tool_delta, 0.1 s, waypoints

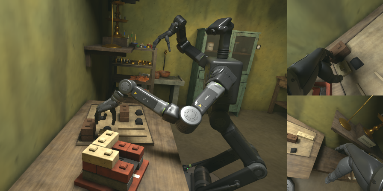R 139 84 1378, 0 100 0, -97 0 23, 96, tips 15 -12 123, 21 106 124, 4 106 125, -13 107 122, -28 104 102. L -159 426 828, 0 100 0, 100 0 3, 43, tips 15 -7 125, 15 -86 126, 6 -44 74, -10 -41 65, -22 -39 59. Base. Camera 1324, 2 31 95, 100 -8 0

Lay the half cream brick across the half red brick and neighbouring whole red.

R500500500500500500500 L500500554499500496499t500500500i500499500m500500499r500500500l500500500 B500500500
